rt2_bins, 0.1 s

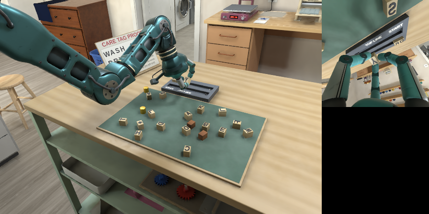R 629 -121 87, 63 -5 -77, 69 48 54, 22, tips 0 -21 152, 13 8 150, -19 11 152. Base. Camera -90 -481 494, 69 46 -55, 52 -85 -6

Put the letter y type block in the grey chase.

0 133 130 129 146 119 98 242 128 128 128 128 128 128 128 128 128 128 128 128
